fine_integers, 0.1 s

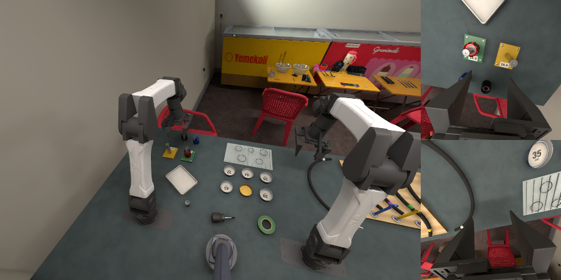R 400 -296 122, 6 0 -100, 5 100 0, 75. L 398 295 110, -6 -3 -100, -2 100 -3, 75. Camera -82 17 646, 67 15 -73, 22 -98 0
40023,-29596,12176,811,30847,47,7500,39806,29539,10964,233,-30769,528,7500

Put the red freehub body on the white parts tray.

40023,-29596,12176,811,30847,47,7500,39806,29539,10964,233,-30769,528,6489
